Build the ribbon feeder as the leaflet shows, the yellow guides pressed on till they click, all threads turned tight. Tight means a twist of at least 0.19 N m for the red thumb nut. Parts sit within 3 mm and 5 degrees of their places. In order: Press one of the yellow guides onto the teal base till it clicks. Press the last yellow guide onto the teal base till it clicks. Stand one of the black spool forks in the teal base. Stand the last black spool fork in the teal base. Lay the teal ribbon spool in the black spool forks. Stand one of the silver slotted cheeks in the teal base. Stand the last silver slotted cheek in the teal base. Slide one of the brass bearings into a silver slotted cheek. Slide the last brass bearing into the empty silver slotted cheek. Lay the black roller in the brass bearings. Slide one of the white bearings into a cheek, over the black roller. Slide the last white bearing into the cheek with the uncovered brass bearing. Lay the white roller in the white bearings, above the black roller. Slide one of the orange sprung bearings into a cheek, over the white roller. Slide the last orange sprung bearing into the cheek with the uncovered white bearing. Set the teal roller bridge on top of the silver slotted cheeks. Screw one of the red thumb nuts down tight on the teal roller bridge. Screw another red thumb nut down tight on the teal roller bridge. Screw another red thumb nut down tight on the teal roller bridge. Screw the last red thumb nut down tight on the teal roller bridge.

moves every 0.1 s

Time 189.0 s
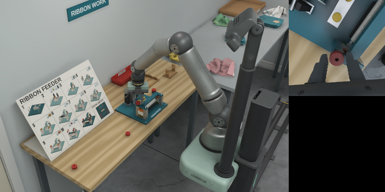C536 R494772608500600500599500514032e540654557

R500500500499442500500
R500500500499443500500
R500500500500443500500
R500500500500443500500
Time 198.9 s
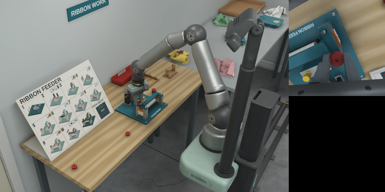C536 R494772608501600500411500454023e559656581

R500500500500558500500
R500500500501558500500
R500500500501557500500
R500500500501557500500
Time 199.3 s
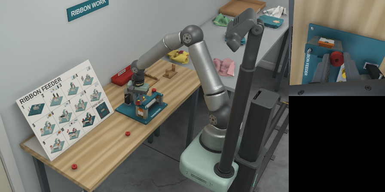C536 R494772608500600500408500540023e554654575

R500500500500558500500
R500500500500558500500
R501500500500557500500
R501500500500557500500
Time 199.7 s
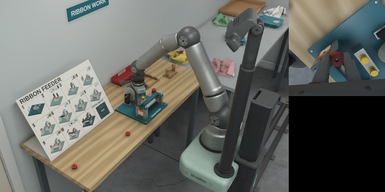C536 R494772608500600500473500596023e550653569

R501500500500558499500
R501500499500558499500
R501500499500557499500
R501500499500557499500
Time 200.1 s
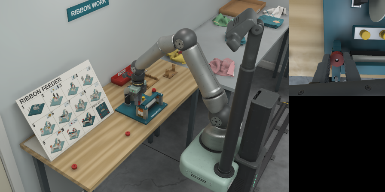C536 R494772608500600500558500581023e545653564

R501500499500558499500
R501500499500558499500e487502484
R501500499500557499500
R500500499500557499500
